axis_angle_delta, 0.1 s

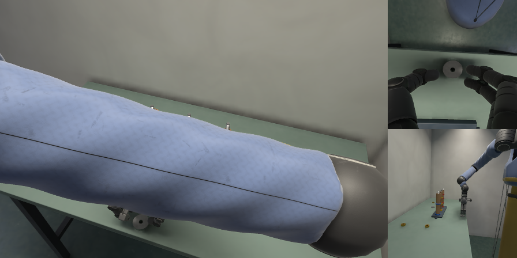R 83 -538 39, 1 1 -100, 87 49 2, 52, tips 0 -38 162, 15 37 164, -15 36 164. Base. Camera -330 -358 859, 51 -49 -71, -68 -74 2

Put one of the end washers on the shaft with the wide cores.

position: 0.1 -0.1 -0.8; rotation: -0.67 -0.72 -0.19 0.1; gripper: 5.2; index: 0.0 0.0 0.0; middle: 0.0 0.0 0.0
base: 0.0 0.0 0.0
